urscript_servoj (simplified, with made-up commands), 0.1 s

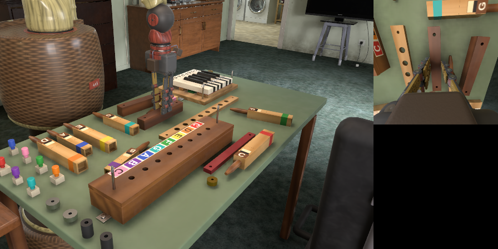R joints 7 17 50 93 0 20 98, 504 -57 50, 0 0 -100, -96 27 0, 31. Torso joints 265. Base. Camera 925 -950 468, -31 84 -44, 93 36 3
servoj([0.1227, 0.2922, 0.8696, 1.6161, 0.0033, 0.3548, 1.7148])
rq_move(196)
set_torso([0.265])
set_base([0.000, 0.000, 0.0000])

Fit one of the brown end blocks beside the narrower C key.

servoj([0.1159, 0.2422, 0.8505, 1.6473, -0.0060, 0.3902, 1.7257])
rq_move(215)
set_base([0.000, 0.000, -0.0003])
